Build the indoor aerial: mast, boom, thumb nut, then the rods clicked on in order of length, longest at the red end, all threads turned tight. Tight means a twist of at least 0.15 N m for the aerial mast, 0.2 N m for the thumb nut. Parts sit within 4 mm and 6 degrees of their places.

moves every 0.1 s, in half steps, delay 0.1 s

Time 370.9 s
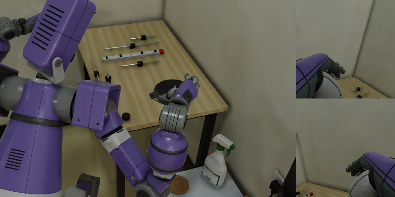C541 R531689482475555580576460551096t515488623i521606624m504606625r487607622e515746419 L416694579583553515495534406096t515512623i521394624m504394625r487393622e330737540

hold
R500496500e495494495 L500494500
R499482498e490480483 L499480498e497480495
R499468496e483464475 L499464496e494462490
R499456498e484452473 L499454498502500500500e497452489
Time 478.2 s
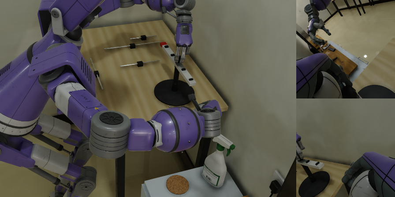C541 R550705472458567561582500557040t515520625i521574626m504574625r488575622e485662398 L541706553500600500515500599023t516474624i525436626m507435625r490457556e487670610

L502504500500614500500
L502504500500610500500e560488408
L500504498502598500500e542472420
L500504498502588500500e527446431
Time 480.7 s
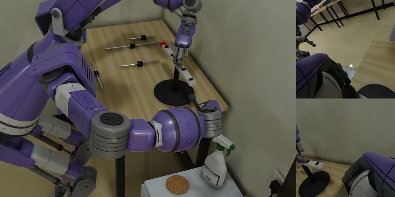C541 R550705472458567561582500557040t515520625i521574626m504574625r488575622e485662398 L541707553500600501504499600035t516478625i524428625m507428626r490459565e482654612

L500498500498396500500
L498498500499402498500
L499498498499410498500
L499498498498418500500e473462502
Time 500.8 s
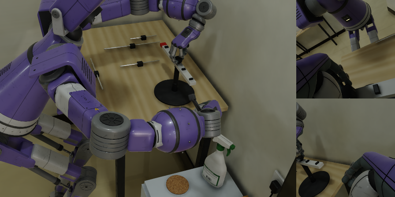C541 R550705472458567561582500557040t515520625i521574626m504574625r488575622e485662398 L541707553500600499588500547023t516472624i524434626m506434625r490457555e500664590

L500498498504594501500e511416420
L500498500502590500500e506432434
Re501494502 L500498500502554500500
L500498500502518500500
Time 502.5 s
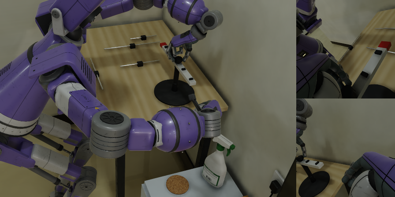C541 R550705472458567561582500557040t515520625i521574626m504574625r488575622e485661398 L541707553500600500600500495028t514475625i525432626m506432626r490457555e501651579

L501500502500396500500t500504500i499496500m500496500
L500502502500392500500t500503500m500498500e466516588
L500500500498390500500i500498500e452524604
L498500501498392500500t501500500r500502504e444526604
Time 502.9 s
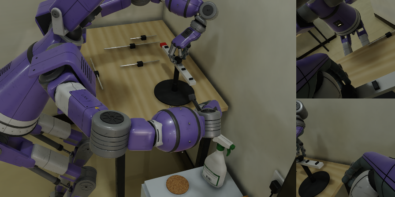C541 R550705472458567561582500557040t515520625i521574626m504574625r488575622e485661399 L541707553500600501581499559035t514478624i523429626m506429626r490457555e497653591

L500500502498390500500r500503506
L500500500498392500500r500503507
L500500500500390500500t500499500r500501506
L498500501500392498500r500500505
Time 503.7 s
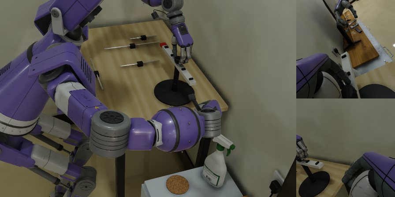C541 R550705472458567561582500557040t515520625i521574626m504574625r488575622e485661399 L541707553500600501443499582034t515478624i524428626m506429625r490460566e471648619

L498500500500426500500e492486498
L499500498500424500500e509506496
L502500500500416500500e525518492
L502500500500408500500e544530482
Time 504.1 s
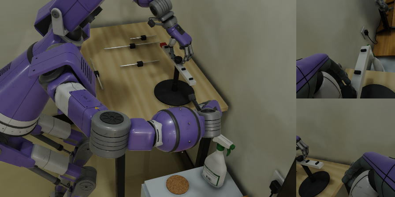C541 R550705472458567561582500557040t515520625i521574626m504574625r488575622e485661398 L540707553499600500405499531034t515478624i524428626m506429625r490460566e471646618

L502498499500400498500e558520465
L502500499500392498500
L500500498500390500500
L500500500500390502500e564480415
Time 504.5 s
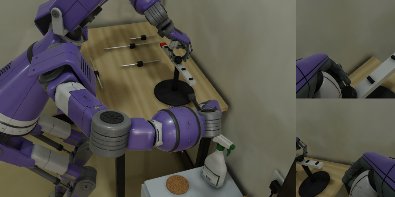C541 R550705472458567561582500557040t515520625i521574626m504574625r488575622e485661399 L541707553500600499409500458034t515478624i524428626m506429625r490460566e484647607

L500500500501388502500e557476409
L500500500502390500500
L498500500502390500500e544498420
L498502500501400502500e530490429
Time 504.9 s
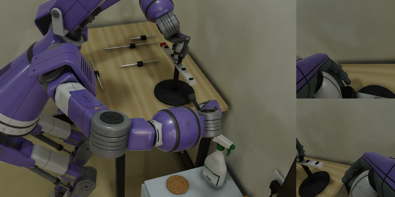C541 R550705472458567561582500557040t515520625i521574626m504574625r488575622e485661398 L541707553501600499460500408034t515478624i524428626m506429625r490460566e492644593

L500500498501436502500
L500500498500476500500
hold
L500500502
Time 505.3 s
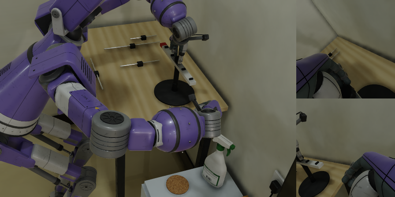C541 R550705472458567561582500557040t515520625i521574626m504574625r488575622e485661399 L541707553500600500508500400034t515478624i524428626m506429625r490460566e497643584

hold
hold
Lt500495500i500507500m500505500
hold
Lt500495500i500507500m500505500
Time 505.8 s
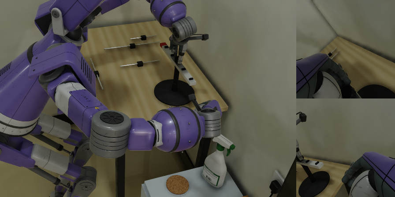C541 R550705472458567561582500557040t515520625i521574626m504574625r488575622e485661398 L541707553500600500508500400032t515477624i524430626m506430626r490460566e497643584

L500500500500502500500t500499500i500503500m500501500
Lt501490498i499506498m500505498r500500499
L500500500500510500500t502481494i499510496m500509496r500500497
L500502500500548500500t502474491i498513495m500512495e484486523
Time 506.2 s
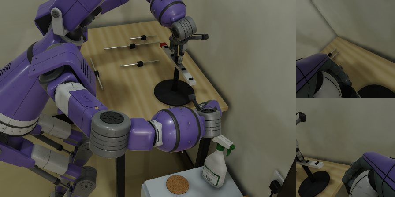C541 R550705472458567561582500557040t515520625i521574626m504574625r488575622e485661398 L541707553500600500507500400026t515475625i524434626m506433626r490460566e497643584

L500500500500588500500t502476492r500500497
L500500502500606500500t502476492i498513496r500500497
L500500500500612500500
L500500500500610500500t501476492m499511496r500500497e449526590
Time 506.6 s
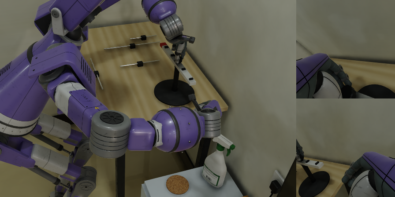C541 R550705472458567561582500557040t515520625i521574626m504574625r488575622e485661398 L541707553500600500444500417024t516473624i524435625m507434625r490460561e489642598

L500500500500608500500e446548594
L500500502498608500500r500499497
L500500502498610500500
L501500502500604500500
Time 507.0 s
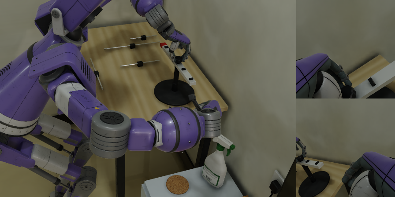C541 R550705472458567561582500557040t515520625i521574626m504574625r488575622e485661398 L541707553500600500401500484024t516473624i524435625m506434625r490459558e476652616

L501500502500598500500r500499498
L501498502498594500500
L501500502498590501500
L501500502498588501500e504516501
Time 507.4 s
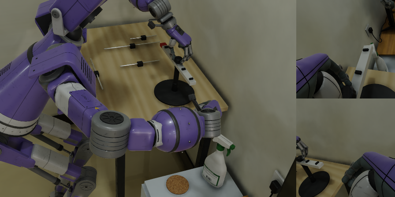C541 R550705472458567561582500557040t515520625i521574626m504574625r488575622e485661398 L540707553500600501416500554024t516473624i524435625m506434625r490458556e471659622

L503498503498588501500
L504498501498588501500
L504500501500594502500e549522469
L502500500500602502500
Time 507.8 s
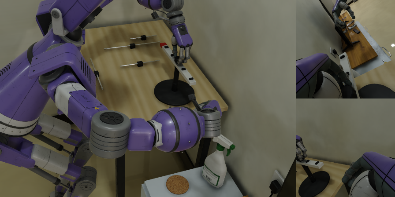C541 R550705472458567561582500557040t515520625i521574626m504574625r488575622e485662398 L541707553500600501466500594024t516473624i524435625m506434625r490458556e477663619

L502498500500610502500
L502498500500610502500e574510423
L502500500500610502500
L502498500500610502500t499477492r500499500e564494407
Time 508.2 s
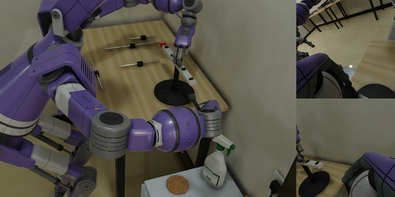C541 R550705472458567561582500557040t515520625i521574626m504574625r488575622e485662398 L541707553501600500536499593024t516473624i524435625m506434625r490458556e489665608

L502498499501604502500
L500500498502596500500e540474419
Re502506500 L500500498502594500500e525440422
L500498498502598500500e518422418
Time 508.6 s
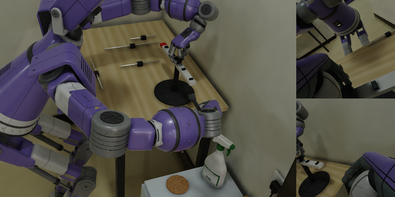C541 R550705472458567561582500557040t515520625i521574626m504574625r488575622e485662398 L541707554501600499594500533024t515473624i524435625m506433625r490457556e501659586

L502498499502590500500e507432430
L500498498502554500500
L500498498502520500500
hold
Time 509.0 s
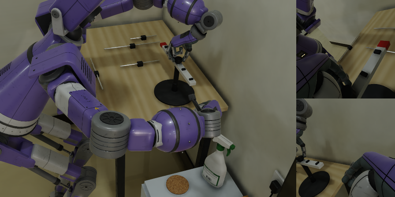C541 R550705472458567561582500557040t515520625i521574626m504574625r488575622e485662398 L541707553500600500598500482024t515473624i524435625m506433625r490457556e501651577

hold
L500498498500498500500t500483495i499509497m500509497
L500498500500496500500t500495499i500503499m500503499
L500498500500492500500t500501500i500499500m500499500
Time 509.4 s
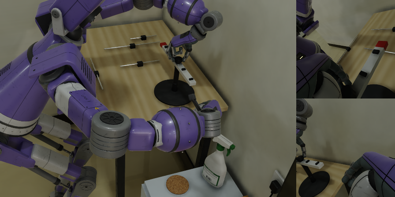C541 R550705472458567561582500557040t515520625i521574626m504574625r488575622e485662398 L541707553500600500598500482024t515473624i524435625m506433625r490457556e501651577

L500498498500480500500t500501500i500499500m500499500
L500500498500446500500t500502500i499498500m500498500e493502519
L500500500500410500500t500502500i499498500m500498500
L500500502500392500500t500503500i499497500m500497500
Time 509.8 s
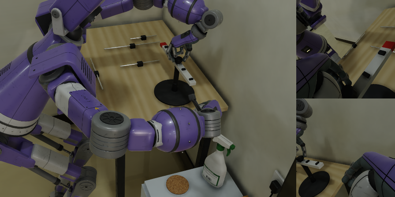C541 R550705472458567561582500557040t515520625i521574626m504574625r488575622e485662398 L541707553500600500599500512029t515475624i524432626m506431626r490457556e500652582

L500502502498394500500i500497500e466514588
L500500500498390500500r500500501e452520602
L500500502498390500500r500502505e444526604
L500500502500390500500r500501505
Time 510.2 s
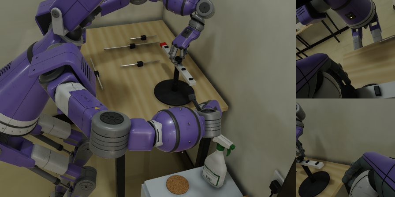C541 R550705472458567561582500557040t515520625i521574626m504574625r488575622e485662398 L541707553500600501560499580034t515478624i524429626m506429626r490457556e491655602

L500498502500390500500r500501505
L498500500499392498500r500501505
L498500500499392498500r500501505
L498500500499402498500
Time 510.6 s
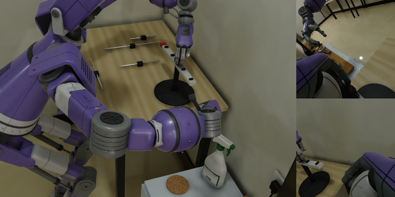C541 R550705472458567561582500557040t515520625i521574626m504574625r488575622e485662398 L541707553500600501492499600035t515478624i524428626m506428626r490459562e480654614

L500500500498410500500
L500500500498418500500
L498498500500424500500e480464497
L499498498500428500500e494490499
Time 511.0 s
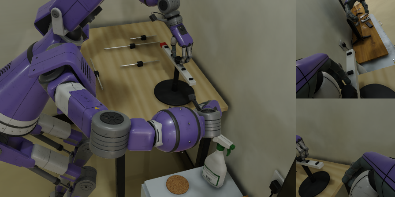C541 R550705472458567561582500557040t515520625i521574626m504574625r488575622e485662398 L541707554500600500426500567035t515478624i524428626m506428626r490459566e469644619

L500500498500422500500e511512498
L502502500500414500500e527522492
L502500500500406498500e544528482
L502500500500398498500e559518463
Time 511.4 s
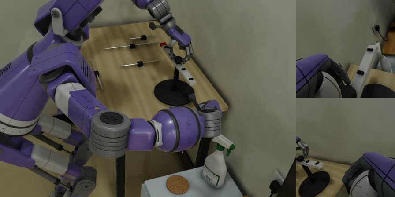C541 R550705472458567561582500557040t515520625i521574626m504574625r488575622e485662398 L541707553499600500401499513035t515478624i524428626m506428626r490459566e474648617

L502500500500392500500
L502500499500392500500
L500500498500390500500e564480415
L500500500502388500500e558476407
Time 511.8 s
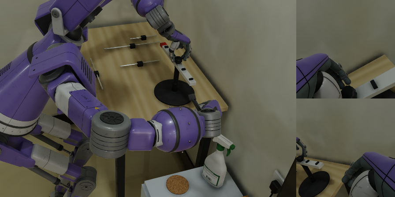C541 R550705472458567561582500557040t515520625i521574626m504574625r488575622e485662398 L541707553500600499421500438035t515478624i524428626m506428626r490459566e488646602

L500500500501392502500
L498500500501390502500e541490417
L498502500501402502500e528486429
L500498498502440500500
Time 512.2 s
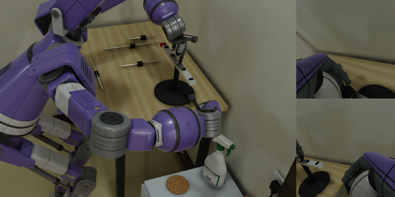C541 R550705472458567561582500557040t515520625i521574626m504574625r488575622e485662398 L541707553500600500491500400035t515478624i524428626m506428626r490459566e496643585

L500500500500480500500
hold
hold
hold
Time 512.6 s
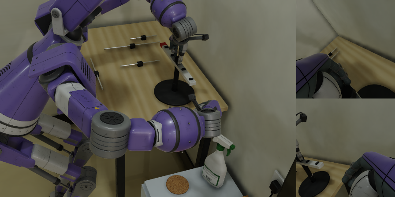C541 R550705472458567561582500557040t515520625i521574626m504574625r488575622e485662398 L541707553500600500508500400035t515478624i524428626m506428626r490459566e497643584

Li500502500m500501500
Lt500495500i500506500m500506500
hold
L500500498i500506500m500506500
L500500498500502500500t500501500i500506500m500501500
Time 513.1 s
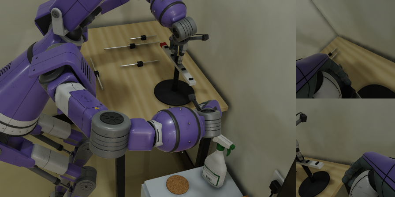C541 R550705472458567561582500557040t515520625i521574626m504574625r488575622e485662398 L541707553500600500508500400027t515475624i524433626m506433626r490459566e497643584

Lt501495499i499503499m500503499
L500500500500510500500t502486497i499507498m500508497r500500498
L500500500500548500500t502477493i498510496m500512495r500500497
L500500500500588500500t502479494m499510496
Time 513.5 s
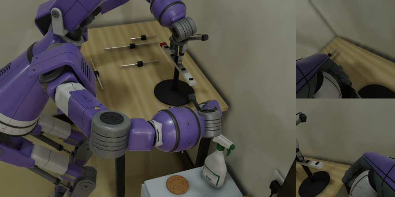C541 R550705472458567561582500557040t515520625i521574626m504574625r488575622e485662398 L541707553500600500499500400025t515474624i524435626m506434626r490459565e495643586

L500500500498606500500t501479494i498511497m499511496r500500497e459488568
L500500500498610500500t501477492i498512496m499511495r500500497
L500500500500614500500e449528592
L500500500500612500500r500500497
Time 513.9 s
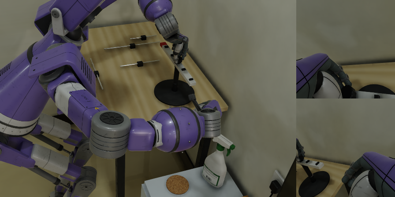C541 R550705472458567561582500557040t515520625i521574626m504574625r488575622e485662398 L541707553500600500429500430023t516473624i523435625m505435625r490459561e486644603

L500500502500610500500
L500500502500608500500e435530573
L500500500498604500500t500477493r500499498
L500500502498596500500
